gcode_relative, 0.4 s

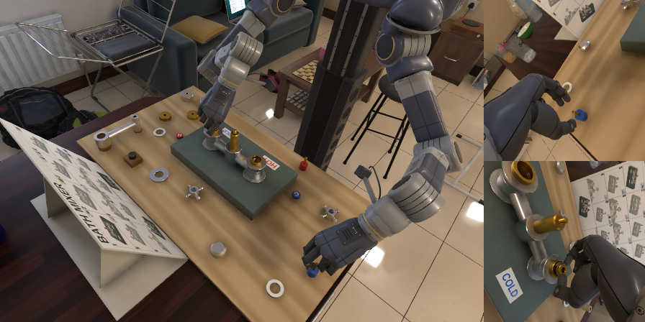R 471 -89 124, 1 -40 -91, 89 43 -17, 9, tips 18 30 107, 18 63 108, 6 44 66, -10 42 59, -22 41 53. L 567 367 93, 2 -1 -100, -87 50 -2, 32, tips 15 -23 125, 24 -70 125, 6 -70 125, -10 -40 66, -22 -39 60. Base. Camera 938 414 713, -53 -43 -73, -68 72 7

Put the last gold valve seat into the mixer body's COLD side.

T1 G91 G1 X0.6 Y-0.9 Z-2.3 A0.2 B-1.1 C0.0 S0.0
T2 G91 G1 X0.0 Y0.0 Z0.0 A0.0 B0.0 C0.0 S31.9
